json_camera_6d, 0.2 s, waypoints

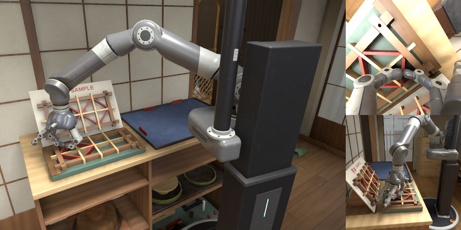R -465 137 1074, -9 90 43, -98 -17 14, 0, tips 0 -13 158, 30 124 157, 0 9 161, -30 126 156. Base. Camera 1432, 3 -91 -41
{"arm": {"position": [-0.465, 0.137, 1.074], "rotation": [-0.194, 0.406, -0.893, -0.977, -0.166, 0.136], "gripper": 0.000, "thumb": [0.000, -0.013, 0.158], "index": [0.030, 0.124, 0.157], "middle": [0.000, 0.009, 0.161], "ring": [-0.030, 0.126, 0.156]}, "base": [0.000, 0.000, 0.000]}

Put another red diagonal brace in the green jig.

{"arm": {"position": [-0.465, 0.141, 1.076], "rotation": [-0.194, 0.395, -0.898, -0.976, -0.170, 0.136], "gripper": 0.000, "thumb": [0.000, 0.001, 0.148], "index": [0.030, 0.123, 0.158], "middle": [0.000, -0.013, 0.145], "ring": [-0.030, 0.126, 0.156]}, "base": [0.000, 0.000, 0.000]}
